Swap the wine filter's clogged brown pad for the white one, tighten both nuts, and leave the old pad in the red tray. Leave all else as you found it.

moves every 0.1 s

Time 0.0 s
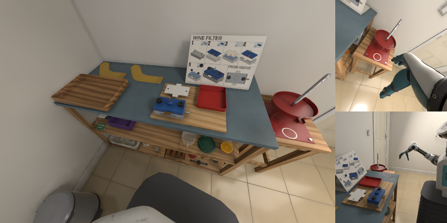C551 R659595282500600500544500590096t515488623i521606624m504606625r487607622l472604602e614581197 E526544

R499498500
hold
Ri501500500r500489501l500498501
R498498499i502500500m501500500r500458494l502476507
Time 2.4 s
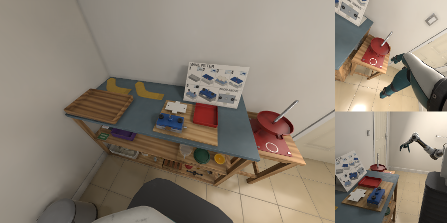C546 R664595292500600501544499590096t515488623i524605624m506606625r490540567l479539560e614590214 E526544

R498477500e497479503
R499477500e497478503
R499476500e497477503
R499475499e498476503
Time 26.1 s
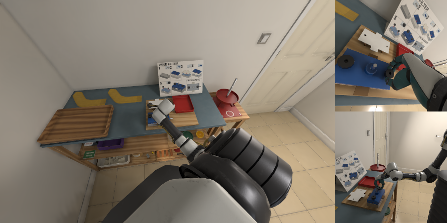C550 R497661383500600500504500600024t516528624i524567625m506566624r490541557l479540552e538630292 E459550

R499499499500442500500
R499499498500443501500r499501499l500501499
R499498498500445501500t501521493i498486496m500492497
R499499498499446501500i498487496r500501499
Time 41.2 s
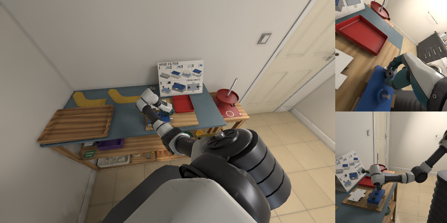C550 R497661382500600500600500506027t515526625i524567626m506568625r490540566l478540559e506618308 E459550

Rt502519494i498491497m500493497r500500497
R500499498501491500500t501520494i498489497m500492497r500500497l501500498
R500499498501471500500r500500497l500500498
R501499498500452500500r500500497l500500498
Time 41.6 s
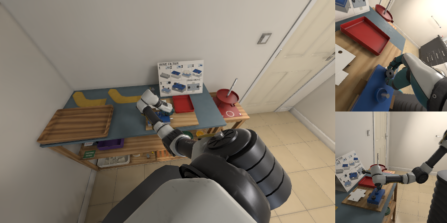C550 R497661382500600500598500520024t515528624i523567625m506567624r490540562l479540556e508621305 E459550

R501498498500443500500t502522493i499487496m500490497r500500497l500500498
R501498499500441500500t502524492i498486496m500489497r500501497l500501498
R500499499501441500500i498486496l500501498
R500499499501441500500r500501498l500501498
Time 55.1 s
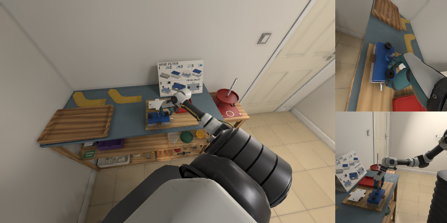C550 R497660382500600499407501537035t514522624i524571625m507572625r490542557l478541552e563613310 E459550

R499498499501551500500m500502500r500499503l501498506
R499498499501552500500t500499500r500499506l500499504
R499499500501555500500l500500503
R499499500501558500500r500499505l500500502
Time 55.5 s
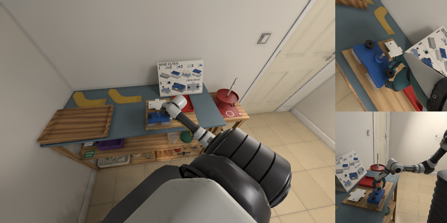C550 R497660382500600499453500588038t515520624i524573625m507573625r490541563l478540557e557622298 E459550

R498498500501560499500r500500502
R498498500501561499500r500500502l500500501
R498498500500562499500l500500501
R499498500500561499500
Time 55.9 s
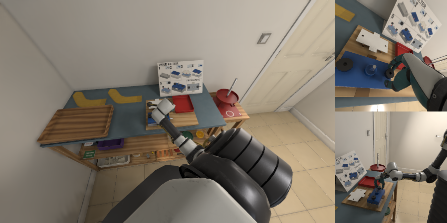C550 R497660382499600499529501596038t515520624i524573625m507573625r490540566l478540559e534630291 E459550

R499498500500561499500
R499498499500561499500l501499501
R499498499500561499500
R500497499500550498500
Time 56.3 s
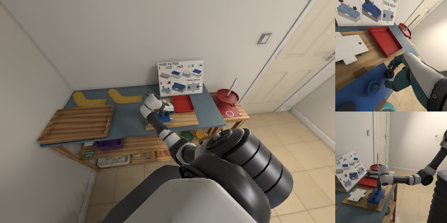C550 R497661382499600500588501547038t515520624i524573625m507573625r490540566l479539560e515626298 E459550

R500497499500529498500
hold
hold
hold
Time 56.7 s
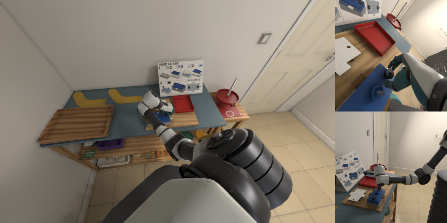C550 R497660382500600500595500533038t515520624i524573625m507573625r490540566l479539560e510623303 E459550

Rt500505500i500495500m500496500
hold
Ri500495500m500496500
Rt500504500i500496500m500496500
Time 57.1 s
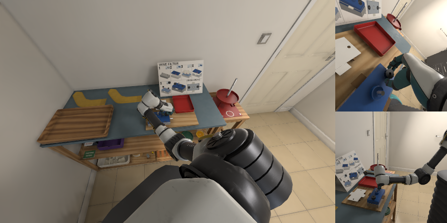C550 R497660382500600500595500533029t515525624i524568625m507569625r490540566l479539560e510623303 E459550

Ri499500500m500496500
Ri499498500m500499500
Rt501511497i499493498m499497498r500500498l500500498
Rt502517495i499490497m499494497r500500497
R500498499500496500500l501500497
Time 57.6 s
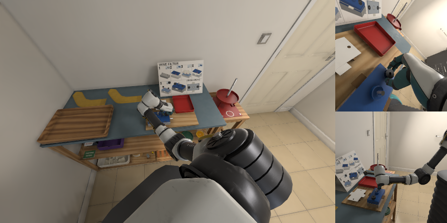C550 R497660382500600500594500533025t515527624i524567625m506566624r490540564l479539558e510623303 E459550

R500498499500478500500t502517495i499490497m500493498r500500497
R500498499500457500500r500500497l501501497
R500498499501443500500r500500497
R500497499501440500500i498490498r500500497l500500498
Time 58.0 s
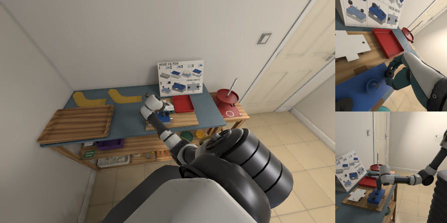C550 R497660382500600499578500563024t515528624i524567625m506566624r490540561l479540555e518628296 E459550

R500497499501439500500r500500497l500500498
R500498499500440500500
R500499499500439500500t501519494i498488496m500492497r499501498l500501498
R499498499500442500500t502521493i498487496m500491497
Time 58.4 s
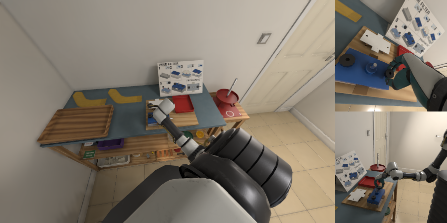C550 R497660382501600500500500600024t515528624i524567626m506566624r490540558l479540553e540629292 E459550

R499497499500459501500t502524492i498486495m500490496l500501499
R499496499500480501500i498486496r500501499l500501499
R499496499499494501500
R499496499t502517495i499490497m500493498r500501499l500501499
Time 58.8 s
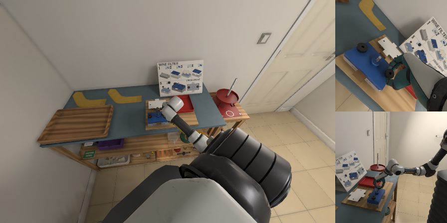C550 R496659382500600500463500593023t514528624i524566625m506566624r490542557l478541551e551626295 E459550

R500497499500500500500t502516495r500501499
Rm500494498r500502499
Rt502516496i498491498
hold
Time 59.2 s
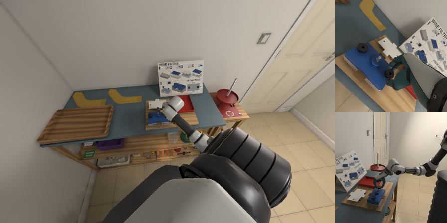C550 R497659382500600501462500593024t514527624i524566625m507566625r490543556l478542551e552625295 E459550

hold
hold
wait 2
R498499500t503515496
hold
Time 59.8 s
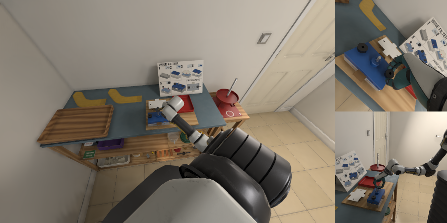C550 R497659382500600500463500593024t514527624i524567626m507566625r490543556l478542551e552625295 E459550

hold
hold
R507494502500499500500
R517490507500498500500
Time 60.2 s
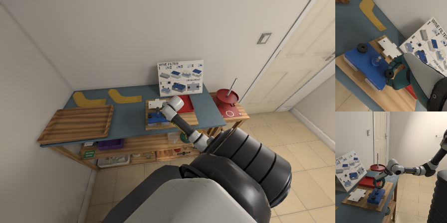C550 R497659383500600500462500593024t515527624i524567626m507566625r490543556l478542551e552625296 E459550

R532490515500497500500
R540496519500496500500
R534514516
R521531509500498500500
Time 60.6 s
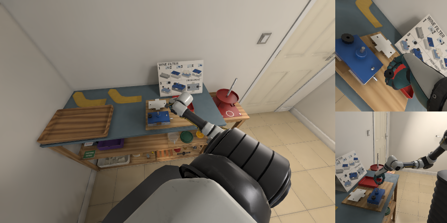C550 R510658389500600500458500591024t515527624i524567626m507566625r490543556l478542551e568615302 E459550

R507543502t501516495i498490497
R501542500t502519495i498489497m499493498
R498532499t502521493i498487496m499492497
R499520499t502519494i498488496
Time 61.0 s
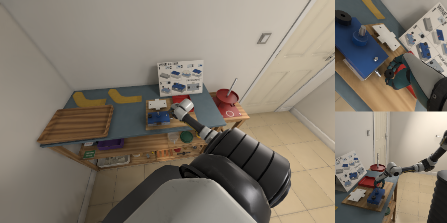C550 R512674390500600500458500591024t515528624i524567626m506566625r490544556l478542551e563620298 E459550

R500509499t502516495i499489497m500494498
Rt502515496i499490497
Rt502516495
hold
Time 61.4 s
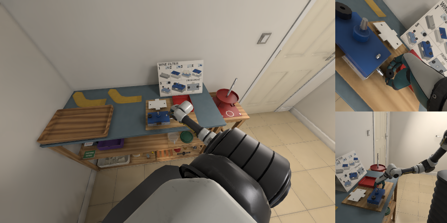C550 R512676390500600500458500591024t515527624i524566625m506566625r490544556l478542551e561621298 E459550

hold
Rt501508498i499495499m500497499
Rt500500501i500499500m500499500
Rt500498500i500502500m500502500
Rt500497500i500504500m500505500
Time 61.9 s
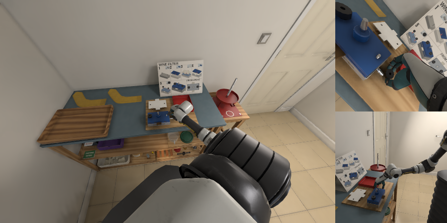C550 R512676390500600500458500591027t514525625i525567626m506567625r490544556l478542551e561621297 E459550

Rt500492500i500510500m500510500r500499502l500499501
Rt501492500r500496504l501497503
Rt501495500i499505500r500499505l500499504
Rr500499503l500499503
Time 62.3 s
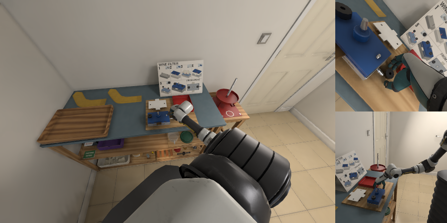C550 R512676390500600500458500591044t515517624i524577626m506576625r490541559l478540553e561621297 E459550

Rr500501504l501499505
hold
R499486500r500500503l501500504
R499464500
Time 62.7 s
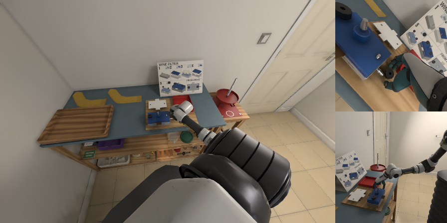C550 R512676390500600500458500591045t515517624i524577626m506577625r490541564l479539558e562620298 E459550

R497448499500501500500r500500502l500500501
R492447497500504500500r500499501
R485458495500509500500r500499501
R478471495500515500500r500499501
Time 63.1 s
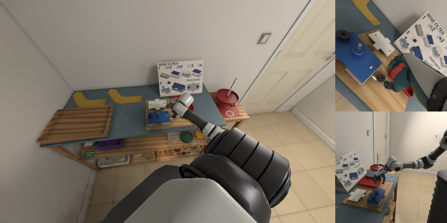C550 R509658389500600501462499593045t515517624i524577626m506577625r490540565l479539560e566616301 E459550

R473480494499519500500
R471485493499521500500
R470486493500522500500
R470487492500522500500
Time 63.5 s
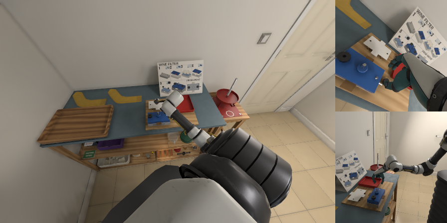C550 R500651387500600500488500599045t515517624i524577626m506577625r490540566l479539560e548625299 E459550

R470488492500522499500
R470490492500521499500
R470493492500521499500
R470495492500521500500
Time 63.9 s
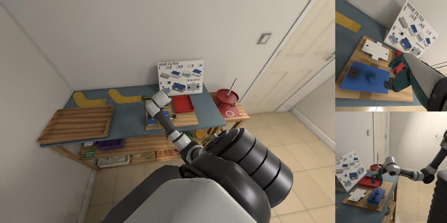C550 R489648384500600500517500599045t515517624i524577626m506577625r490540566l479539560e524628296 E459550

R470498492500522500500
R470500492500522500500
R470501492500521499500
R471501492500521500500
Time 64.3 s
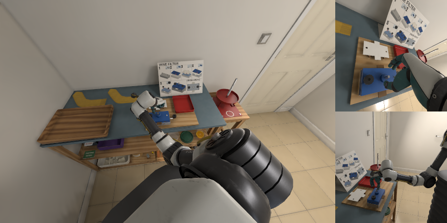C550 R478648381500600500544500590045t515517624i524577626m506577625r490540566l479539560e506626294 E459550

R471501492500521500500
R471501492500521500500
R477501493500517500500
R487500496
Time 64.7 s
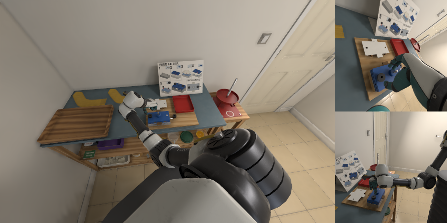C550 R467649379500600500566500575045t515517624i524577626m506577625r490540566l479539560e494620294 E459550

R496499498500503500500
hold
hold
hold
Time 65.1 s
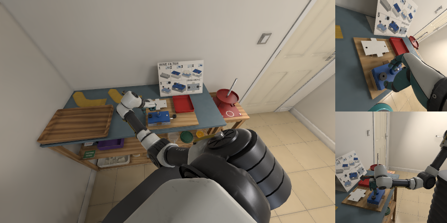C550 R466649379500600500568500573045t515517624i524577626m506577625r490540566l479539560e492619295 E459550

hold
R500509499500503500500t500499500i500501500m500501500
R500520499500505500500
R500524499500506500500
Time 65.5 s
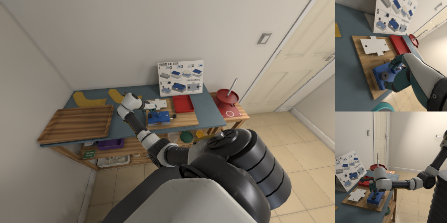C550 R466654379500600500571500570046t515517624i524577626m506577625r490540566l479539560e493619295 E459550

R500521499501505500500
R500517498501505500500
R500514498500505500500
R500508498500503500500
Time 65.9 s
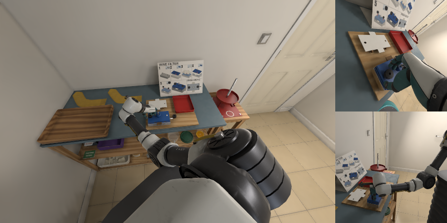C550 R466661379500600500576500566046t515516624i524577626m506577625r490540566l479539560e493619295 E459550

hold
hold
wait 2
Rt500506500i500494500m500495500
Rt500512500i500488500m500489500
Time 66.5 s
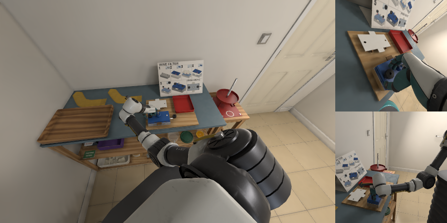C550 R466662379500600500576500565044t515518624i524576626m506576625r490540566l479539560e493619295 E459550

Rt500512500i500487500m500489500
Rt500509500i500494500m500490500
Rt500498500i500499499m500499500
Rt501511497i499492498m500496498r500500499l500500499
Rt502524492i498486496m500490496r500500497l500500497
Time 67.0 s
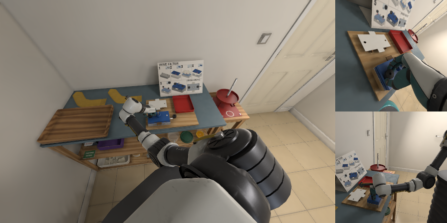C550 R466662379500600500576500565027t515526625i524567626m506567625r490540566l479539559e492619295 E459550

Rt504534487i497481494m500485494l501500497
R500498499500496500500t504532487r500500497
R500498499500477500500t504533487i497481494m499485494r500500497l501501497
R500498499500456500500
